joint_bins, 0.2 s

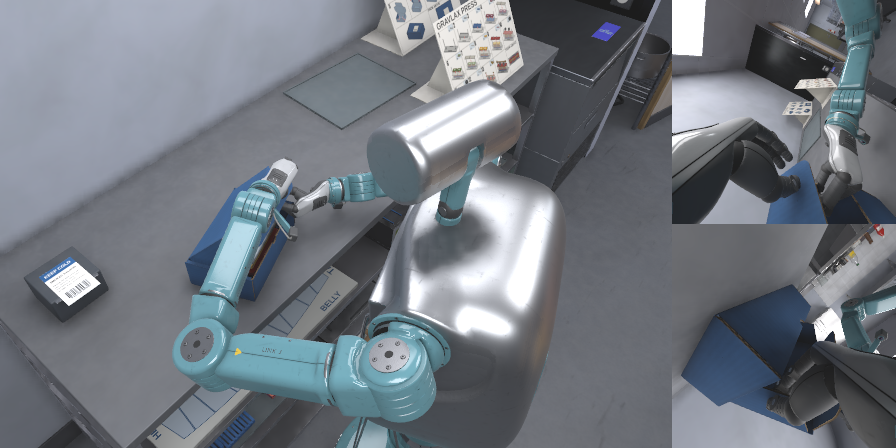R joints -1 49 -18 116 -8 12 -41, 499 -225 116, 99 4 10, -5 100 4, 2, tips 17 32 124, 21 43 123, 5 53 122. L joints 78 11 -77 97 64 -30 -11, 446 -190 195, 32 -51 -80, 10 85 -51, 21, tips 15 -30 124, 21 -66 125, 4 -66 125. Torso joints 328. Base. Camera 14 615 1040, 24 -64 -73, -93 -37 2

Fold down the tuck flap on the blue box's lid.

128 128 128 128 128 128 128 0 128 128 128 128 128 128 128 128 128 122 129 126 129 110 134 126 76 128 129 129 128 128 128 128 128 128 128 128 128 128
